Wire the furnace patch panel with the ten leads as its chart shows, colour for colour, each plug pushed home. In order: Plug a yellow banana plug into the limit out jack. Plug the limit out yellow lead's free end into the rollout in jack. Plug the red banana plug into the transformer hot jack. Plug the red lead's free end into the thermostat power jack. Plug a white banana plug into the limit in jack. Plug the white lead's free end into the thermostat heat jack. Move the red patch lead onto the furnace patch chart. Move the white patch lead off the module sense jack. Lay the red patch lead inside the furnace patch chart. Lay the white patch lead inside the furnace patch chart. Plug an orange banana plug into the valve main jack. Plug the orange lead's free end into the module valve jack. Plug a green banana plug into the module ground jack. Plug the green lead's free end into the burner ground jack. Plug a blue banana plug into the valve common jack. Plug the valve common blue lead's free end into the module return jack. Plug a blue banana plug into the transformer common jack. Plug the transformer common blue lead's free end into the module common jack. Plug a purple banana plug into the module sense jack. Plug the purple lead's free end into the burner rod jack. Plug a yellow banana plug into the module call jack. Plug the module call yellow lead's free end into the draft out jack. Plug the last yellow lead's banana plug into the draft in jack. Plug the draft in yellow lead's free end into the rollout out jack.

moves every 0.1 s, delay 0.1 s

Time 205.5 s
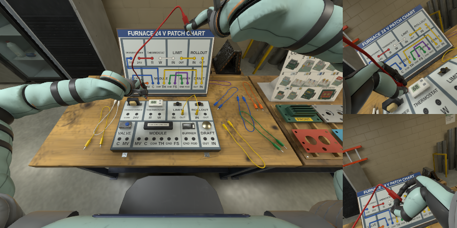C554 R513533356424547545551499586003t516528591i517548591m505538553e603527294 L468594348525596513500513401002t511470604i519459604m506451605e389552293 E500549

R496548510 L461506489498501504500
R496548510e494545507 L467512491
R496547510e492558505 L474518493
R497547510e488563501 L483523495500500501500
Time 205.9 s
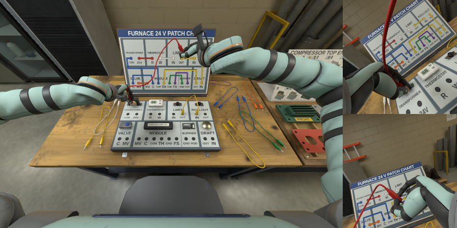C554 R511555361424547545551500586003t516528591i517547591m505538553e601544297 L452599345521597511499511401002t510470604i519459604m507451605e378548281 E500549

R497547510e487563495 L491526496
R498542510500501501500e487555492 L496523498t502485495i500501499m497512494
R498536507e489540492 L499519499
R499526504 L501514498
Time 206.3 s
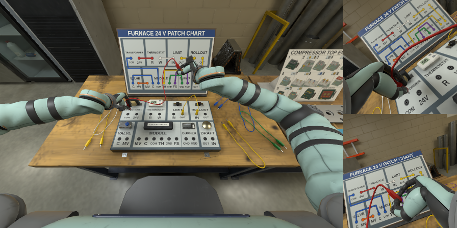C554 R510575366424547545551500586003t516528591i517547591m505538553e596570295 L448609344521597511499511401002t511470604i519459603m505451605e376552277 E500549

R499514502 L501507498
R500505500 L500502499t499490496i499500500m501511494
R501500499 Lt498493498i500499501m501510495
hold
